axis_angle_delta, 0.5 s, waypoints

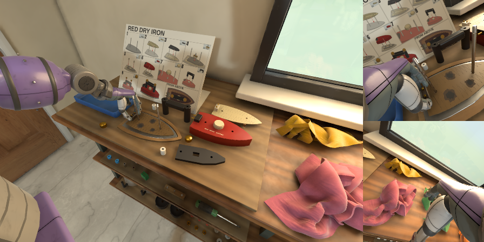R 462 -202 218, 0 0 -100, 100 0 0, 96, tips 15 -12 123, 21 106 124, 4 106 125, -13 107 122. L 413 508 47, 4 -15 -99, -97 -22 0, 27, tips 15 -26 124, 23 -68 125, 6 -68 125, -10 -40 61. Base. Head 41 43. Camera 175 54 457, 55 48 -68, 65 -76 0

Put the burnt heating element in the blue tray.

right position: 0.0 0.0 0.0
left position: 0.0 -0.1 8.1; rotation: -0.98 -0.17 0.02 2.3; gripper: 1.2; thumb: 0.1 -1.4 -0.3; index: -0.1 0.7 -0.2; middle: 0.0 0.7 -0.2; ring: 0.0 -0.2 -0.5
base: 0.0 0.0 0.0
head: -0.1 0.0
